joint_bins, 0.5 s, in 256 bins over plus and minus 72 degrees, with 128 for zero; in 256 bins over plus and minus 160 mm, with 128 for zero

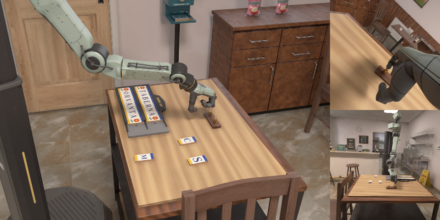R joints 44 26 61 23 -51 -36, 616 -401 66, 7 -2 -100, 96 -28 7, 31, tips 21 22 131, 21 91 132, 8 52 89, -13 48 80. Torso joints 776. Base. Camera -478 -1356 944, 57 63 -52, 75 -67 1

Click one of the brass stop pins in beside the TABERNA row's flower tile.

123 138 111 111 139 155 68 128 128 128 128 128 128 128 128 128 128 128 128 128 128 128 128
